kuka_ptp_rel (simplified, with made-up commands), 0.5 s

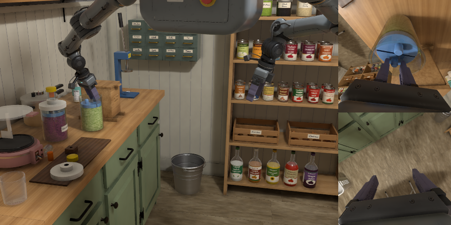R joints 65 24 -87 85 -66 -12 -125, 466 -30 242, -2 29 -96, 100 0 -2, 94. L joints 11 59 -1 28 -61 2 11, 346 735 160, 41 -10 -91, 25 97 1, 30. Torso joints 771. Base. Camera -988 -455 657, 82 47 -31, 50 -87 -1

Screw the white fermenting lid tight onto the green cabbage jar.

L: PTP_REL {A1 -18.71, A2 0.59, A3 19.79, A4 19.32, A5 -4.43, A6 -6.76, A7 10.45}
L: GRIP(65.9)
